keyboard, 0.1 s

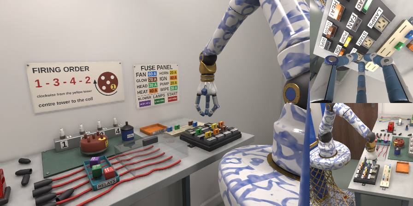R 228 200 793, -3 100 4, -60 -5 80, 15, tips 0 -18 144, 12 8 145, -12 8 145. Base. Camera 304, -1 17 99, 100 6 0

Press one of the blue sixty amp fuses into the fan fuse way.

> a10 f2 w22 k1 e1 z6 index 1 0 0 middle -1 0 0
